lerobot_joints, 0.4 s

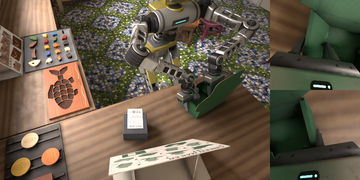R joints 100 37 -123 107 67 -55 76, 485 -154 20, 36 3 -93, 7 -100 0, 9. L joints 88 21 -103 102 -116 76 -88, 468 42 41, 36 3 -93, 8 -100 0, 64. Torso joints 283. Base. Camera 853 -690 867, -57 30 -77, 46 89 0
{"right_j1.pos": 99.9, "right_j2.pos": 36.9, "right_j3.pos": -122.8, "right_j4.pos": 106.9, "right_j5.pos": 67.0, "right_j6.pos": -54.6, "right_j7.pos": 76.0, "right_grip.pos": 8, "left_j1.pos": 88.3, "left_j2.pos": 20.8, "left_j3.pos": -103.4, "left_j4.pos": 101.8, "left_j5.pos": -116.0, "left_j6.pos": 76.4, "left_j7.pos": -88.4, "left_grip.pos": 58, "t1.pos": 283.0, "forward.pos": 0.0, "left.pos": 0.0, "turn_left.pos": 0.0}

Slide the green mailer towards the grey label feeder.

{"right_j1.pos": 98.8, "right_j2.pos": 36.6, "right_j3.pos": -123.3, "right_j4.pos": 106.3, "right_j5.pos": 66.1, "right_j6.pos": -53.9, "right_j7.pos": 76.6, "right_grip.pos": 7, "left_j1.pos": 88.6, "left_j2.pos": 24.9, "left_j3.pos": -103.9, "left_j4.pos": 104.6, "left_j5.pos": -116.4, "left_j6.pos": 75.6, "left_j7.pos": -89.6, "left_grip.pos": 22, "t1.pos": 282.3, "forward.pos": 0.1, "left.pos": 0.0, "turn_left.pos": 0.0}
